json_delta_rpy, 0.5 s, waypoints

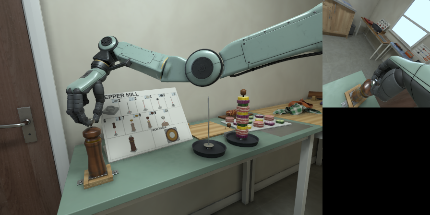R 809 132 208, 0 0 -100, 22 97 0, 13, tips 19 41 148, 31 75 149, 8 72 149, -13 52 67. Base. Camera 404 488 325, 40 -90 -19, -92 -39 -6

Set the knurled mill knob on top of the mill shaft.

{"arm": {"position": {"x": 1.6, "y": 0.4, "z": -2.2}, "rotation": {"roll": -0.3, "pitch": 0.2, "yaw": -30.0}, "grip": 0.00, "thumb": {"thumb_x": 2.6, "thumb_y": 30.9, "thumb_z": -12.9}, "index": {"index_x": -3.1, "index_y": -18.6, "index_z": -6.9}, "middle": {"middle_x": -0.3, "middle_y": -13.3, "middle_z": -5.8}, "ring": {"ring_x": 0.0, "ring_y": 0.0, "ring_z": -0.1}}}
